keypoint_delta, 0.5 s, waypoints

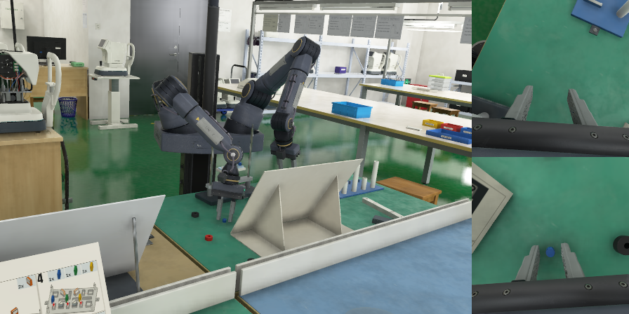R 6 621 1464, -7 97 -25, -97 0 26, 32. L 251 514 1765, 23 92 32, 81 0 -58, 52. Base. Camera 1389, 2 26 96, 100 -7 0

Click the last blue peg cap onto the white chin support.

R500500500469500508531500492 L500500500 B500500500
